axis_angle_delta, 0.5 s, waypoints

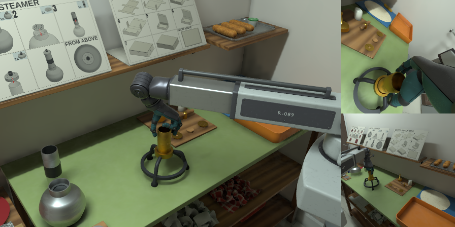R 631 136 983, 1 13 -99, -50 -86 -12, 60, tips 15 9 122, 24 84 123, 6 84 123, -8 29 71, -17 31 64. Base. Camera 21 998 1709, 48 -71 -52, -82 -58 3

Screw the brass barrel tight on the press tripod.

position: 0.1 -0.1 0.2; rotation: 0.01 0.00 1.00 56.1; gripper: 6.0; thumb: 0.0 0.1 0.0; index: 0.0 0.0 0.0; middle: 0.0 0.0 0.0; ring: -0.1 0.2 0.6; little: 0.0 0.0 0.3
base: 0.0 0.0 0.0
